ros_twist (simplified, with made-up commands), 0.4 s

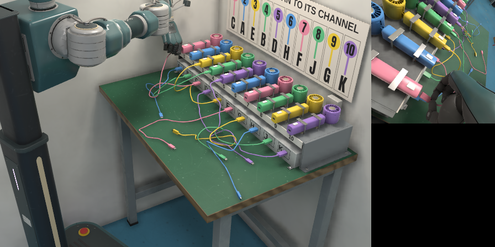R 650 51 113, 15 26 -95, -37 -88 -29, 0, tips 18 39 107, 19 53 108, 7 46 63, -10 43 56, -22 42 51. Base. Camera -626 -1095 892, 64 54 -55, 65 -76 0

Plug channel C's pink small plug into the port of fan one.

twist: {linear: {x: -0.045, y: 0.011, z: -0.001}, angular: {x: 0.00, y: 0.00, z: 0.00}}
gripper: {position: 0.000}
thumb: {thumb_x: -0.007, thumb_y: -0.010, thumb_z: 0.010}
index: {index_x: -0.006, index_y: 0.010, index_z: 0.014}
middle: {middle_x: 0.000, middle_y: 0.000, middle_z: 0.000}
ring: {ring_x: 0.000, ring_y: 0.000, ring_z: 0.000}
little: {little_x: 0.000, little_y: 0.000, little_z: 0.000}
cmd_vel: {linear: {x: 0.001, y: 0.000}, angular: {z: -0.003}}
